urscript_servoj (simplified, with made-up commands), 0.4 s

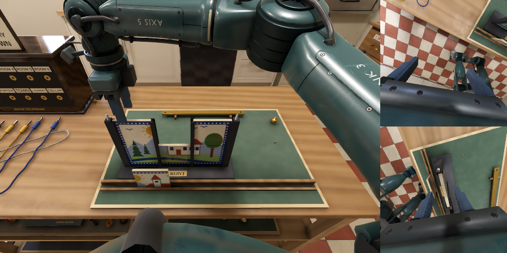R joints 103 -3 -95 66 -76 90 -11, 480 77 1046, 0 -1 -100, 98 -19 0, 47. L joints 10 119 5 120 123 -89 28, 316 373 1135, 0 0 -100, 0 -100 0, 110. Torso joints 407. Base. Head -11 45. Camera 109 -16 1337, 69 -13 -71, -19 -98 0
right: servoj([1.7951, -0.0500, -1.6603, 1.1530, -1.3257, 1.5780, -0.1870])
right: rq_move(145)
left: servoj([0.1790, 2.0809, 0.0915, 2.0872, 2.1451, -1.5547, 0.4911])
left: rq_move(0)
set_torso([0.407])
set_base([0.000, 0.000, 0.0000])
set_head([-0.1922, 0.7863])

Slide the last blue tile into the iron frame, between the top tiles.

right: servoj([1.8341, -0.0571, -1.6329, 1.1255, -1.3005, 1.6232, -0.1998])
set_head([-0.1904, 0.7862])
